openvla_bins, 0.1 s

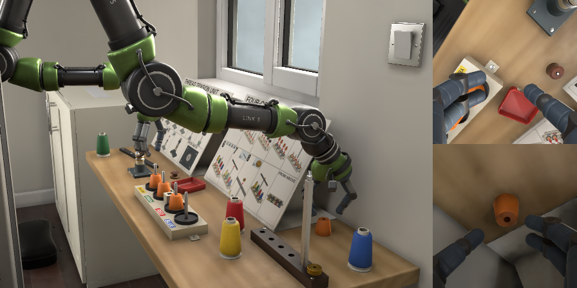R 262 153 1130, 2 86 51, -100 -3 9, 45, tips 0 -32 145, 12 30 146, -12 31 146. L -193 14 1407, -1 96 27, 50 -23 83, 42, tips 0 30 145, 12 -29 146, -12 -29 146. Base. Camera 513, 1 -96 -27

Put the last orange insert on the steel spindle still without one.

128 134 130 128 128 128 82 128 130 128 128 124 128 128 125 128 128 128 128 128 128 128 85 128 128 128 128 128 128 128 128 128 128 128 128
